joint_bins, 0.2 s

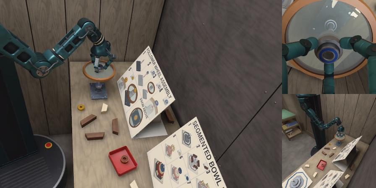R joints -95 27 102 -13 -91 -163, 67 480 170, -1 0 -100, -30 -96 0, 41, tips 0 -29 152, 24 14 152, -26 15 152. Torso joints 718. Base. Camera 868 11 876, -52 53 -67, 58 80 18

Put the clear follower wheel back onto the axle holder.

131 125 127 130 133 127 45 128 128 128 128 128 128 128 128 128 128 128 128 128
